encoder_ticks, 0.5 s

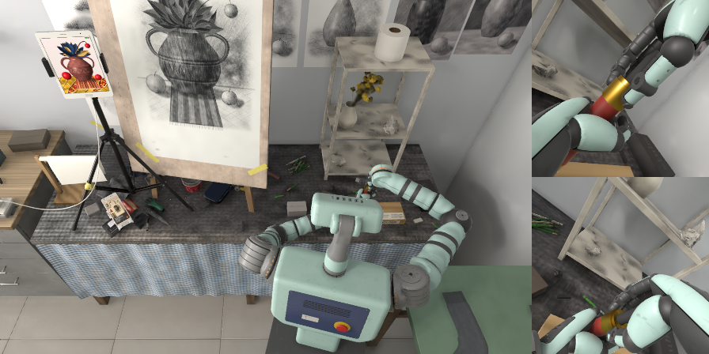R joints 89 53 -67 102 87 -93 101, 580 -107 200, 0 6 -100, 100 -3 0, 17, tips 6 25 103, 20 52 105, 4 56 106. L joints 52 9 -46 81 -6 -30 146, 587 -158 142, 23 -97 -10, -97 -24 4, 0, tips 29 -55 86, 17 -33 54, 4 -33 53. Torso joints 218. Base. Camera -495 66 1382, 64 16 -75, 25 -97 0
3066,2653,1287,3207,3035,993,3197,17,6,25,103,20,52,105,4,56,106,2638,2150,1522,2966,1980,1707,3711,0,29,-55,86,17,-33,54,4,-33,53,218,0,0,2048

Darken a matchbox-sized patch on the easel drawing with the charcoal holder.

3069,2653,1285,3205,3040,986,3204,24,6,22,103,20,56,105,3,59,106,2634,2149,1527,2968,1975,1706,3713,0,29,-55,86,18,-41,48,5,-42,50,218,0,0,2048
